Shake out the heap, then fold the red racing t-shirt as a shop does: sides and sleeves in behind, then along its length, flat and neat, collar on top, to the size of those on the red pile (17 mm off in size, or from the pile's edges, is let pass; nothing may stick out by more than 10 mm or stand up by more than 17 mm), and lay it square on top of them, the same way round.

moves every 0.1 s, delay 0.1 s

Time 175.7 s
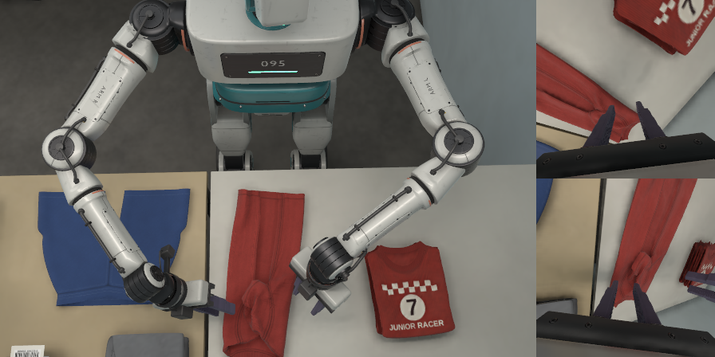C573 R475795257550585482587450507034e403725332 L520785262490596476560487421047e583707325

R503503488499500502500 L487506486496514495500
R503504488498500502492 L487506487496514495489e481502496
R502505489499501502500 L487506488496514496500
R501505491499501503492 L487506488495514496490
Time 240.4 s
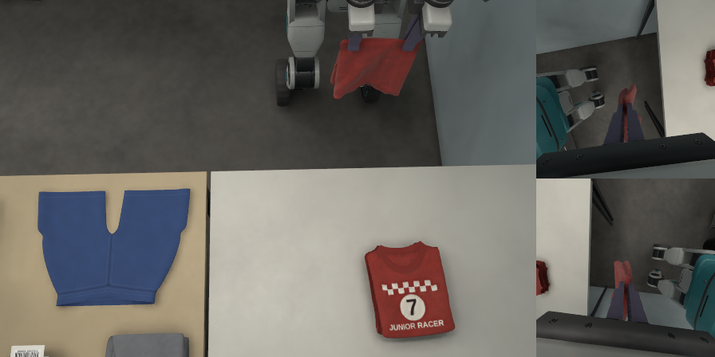C573 R549741403507600500501500600008e474690423 L580741403493600500499500400007e654680430

hold
hold
hold
hold
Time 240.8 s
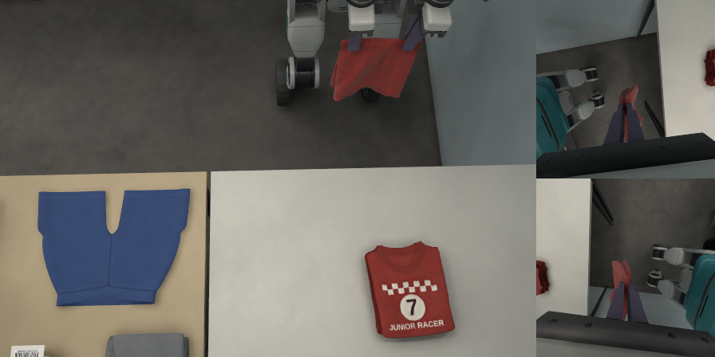C573 R549741403507600500501500600008e474690423 L580741403493600500499500400007e654680430

hold
hold
hold
hold
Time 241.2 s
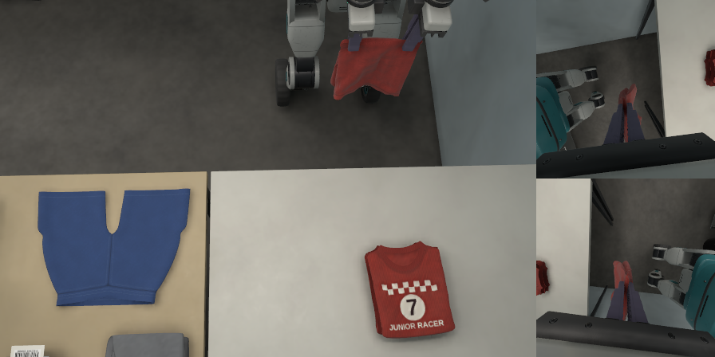C573 R549741403507600500501500600008e474690423 L580741403493600500499500400007e654680430

hold
hold
B501500500
B506500500
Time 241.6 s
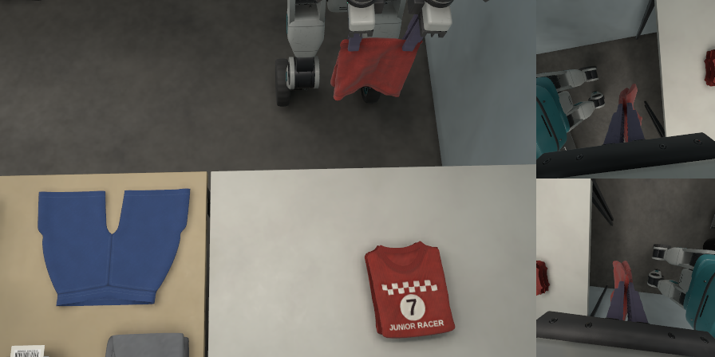C573 R549741403507600500501500600008e474690422 L580741403493600500499500400007e654680430

B514500500
B524500501
B533500502
B540500502
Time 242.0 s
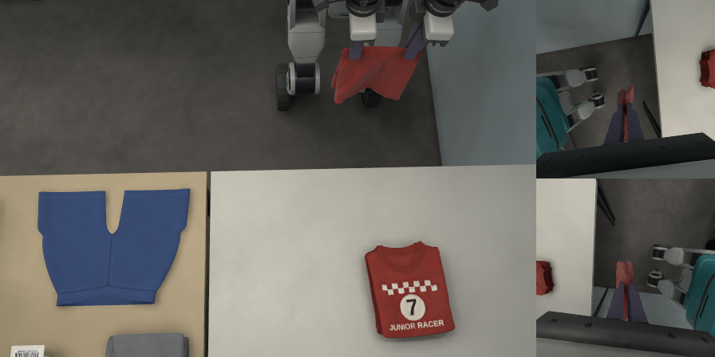C573 R550741393507600499500501600008e474690412 L580740393493600500500500400007e655680421

B547500502
B553500502
B558500502
B562500503
